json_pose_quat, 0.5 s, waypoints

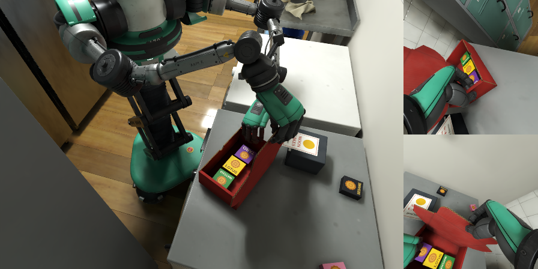R 660 59 272, 4 1 -100, 95 30 4, 0, tips 14 39 124, 19 51 124, 3 51 126, -13 51 122, -28 51 109. L 535 129 66, 19 6 -98, -29 96 0, 5, tips 15 -37 123, 21 -57 125, 4 -58 125, -13 -58 122, -28 -56 109. Base. Camera 846 -299 720, -50 35 -79, 57 82 0
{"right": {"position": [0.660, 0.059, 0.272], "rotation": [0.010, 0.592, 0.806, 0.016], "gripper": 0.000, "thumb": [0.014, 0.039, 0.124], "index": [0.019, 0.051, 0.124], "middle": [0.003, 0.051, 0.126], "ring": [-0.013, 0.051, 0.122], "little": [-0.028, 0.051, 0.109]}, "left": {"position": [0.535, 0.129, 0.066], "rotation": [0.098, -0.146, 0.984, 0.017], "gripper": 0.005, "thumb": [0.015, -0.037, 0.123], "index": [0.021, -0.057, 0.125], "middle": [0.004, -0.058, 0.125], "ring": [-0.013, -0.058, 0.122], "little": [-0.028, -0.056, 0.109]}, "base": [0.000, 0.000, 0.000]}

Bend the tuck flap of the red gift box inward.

{"right": {"position": [0.656, 0.053, 0.270], "rotation": [0.106, 0.605, 0.777, 0.137], "thumb": [0.020, 0.074, 0.106], "index": [0.020, 0.037, 0.118], "middle": [0.005, 0.042, 0.121], "ring": [-0.012, 0.047, 0.120], "little": [-0.027, 0.048, 0.108]}, "left": {"position": [0.539, 0.132, 0.067], "rotation": [0.101, -0.127, 0.987, 0.012], "gripper": 0.000, "thumb": [0.017, -0.054, 0.117], "index": [0.021, -0.048, 0.122], "middle": [0.005, -0.054, 0.124], "ring": [-0.012, -0.054, 0.121], "little": [-0.028, -0.055, 0.109]}}
